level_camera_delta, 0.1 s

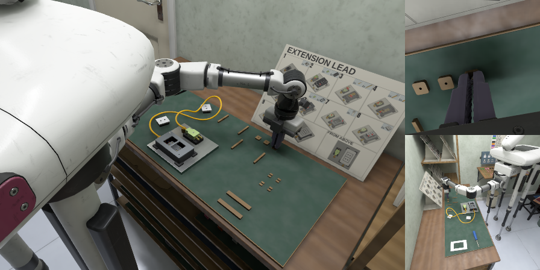R 260 604 667, -1 100 1, 72 1 -70, 4. Base. Camera 636, 2 65 76, 100 -2 0

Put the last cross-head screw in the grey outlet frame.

R500492500500500500496 B500500500
